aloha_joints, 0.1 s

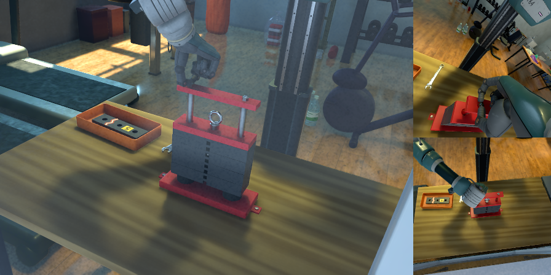R joints 88 34 -107 80 -55 89 61, 478 -111 1076, 0 0 -100, -94 33 0, 1, tips 17 34 106, 26 56 108, 7 45 62, -10 43 56, -22 41 51. Torso joints 886. Base. Camera 1184 240 1395, -80 -35 -49, -44 90 7
[1.537, 0.590, -1.861, 1.404, -0.969, 1.556, 1.058, 0.01, 0.017, 0.034, 0.106, 0.026, 0.056, 0.108, 0.007, 0.045, 0.062, -0.010, 0.043, 0.056, -0.022, 0.041, 0.051, 0.886, 0.000, 0.000, 0.000]

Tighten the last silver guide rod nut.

[1.523, 0.738, -1.842, 1.509, -0.919, 1.301, 1.419, 0.00, 0.022, 0.044, 0.101, 0.022, 0.045, 0.101, 0.007, 0.045, 0.062, -0.010, 0.043, 0.055, -0.022, 0.041, 0.051, 0.886, 0.000, 0.000, 0.000]
